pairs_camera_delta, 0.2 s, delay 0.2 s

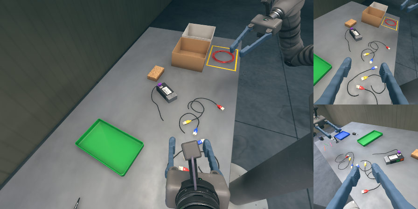R 326 -218 601, -73 68 7, -49 -60 63, 30. L 85 108 389, 13 -29 95, 99 5 -12, 72. Camera 613, -3 -63 -78

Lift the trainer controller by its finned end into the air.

R: position x=-20 y=+8 z=+6 rotation rx=+1.4 ry=+1.9 rz=-1.0 grip=-1 | L: position x=-47 y=-66 z=+86 rotation rx=-11.4 ry=-3.1 rz=-7.0
